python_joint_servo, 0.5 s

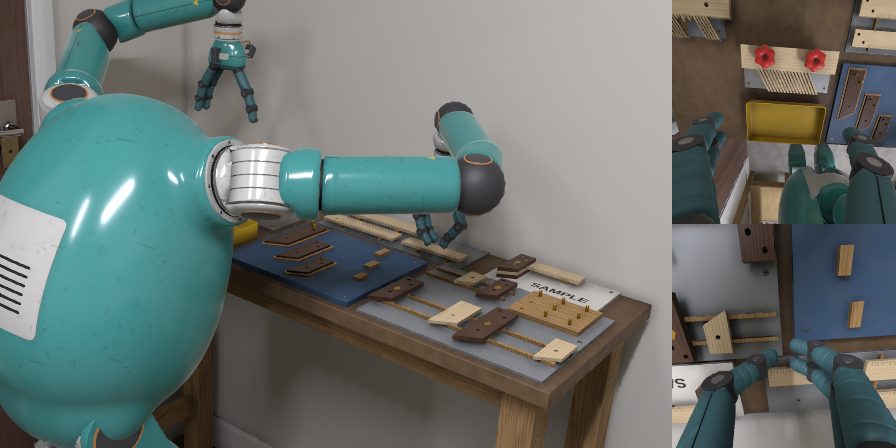R joints 89 74 -55 96 93 -95 -46, 525 -290 57, -2 4 -100, 2 100 3, 12, tips 0 -15 145, 12 14 147, -12 14 146. L joints 122 74 -65 106 -65 106 -25, 439 198 237, 0 0 -100, 0 -100 0, 126, tips 0 75 145, 12 -74 147, -12 -74 147. Torso joints 417. Base. Camera -848 -1065 640, 75 56 -34, 61 -79 5
right.servo_j([1.547, 1.284, -0.961, 1.669, 1.626, -1.663, -0.803])
right.gripper.move(0.012)
right.move_thumb(0.000, -0.015, 0.145)
right.move_index(0.012, 0.014, 0.147)
right.move_middle(-0.012, 0.014, 0.146)
left.servo_j([2.138, 1.292, -1.143, 1.856, -1.134, 1.850, -0.437])
left.gripper.move(0.126)
left.move_thumb(0.000, 0.075, 0.145)
left.move_index(0.012, -0.074, 0.147)
left.move_middle(-0.012, -0.074, 0.147)
torso.move(0.417)
base.move(0.000, 0.000, 0.000)

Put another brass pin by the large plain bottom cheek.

right.servo_j([1.450, 1.435, -0.923, 1.458, 1.660, -1.639, -1.166])
right.move_thumb(0.000, -0.016, 0.146)
right.move_middle(-0.012, 0.013, 0.146)
left.servo_j([2.137, 1.292, -1.144, 1.856, -1.135, 1.849, -0.437])
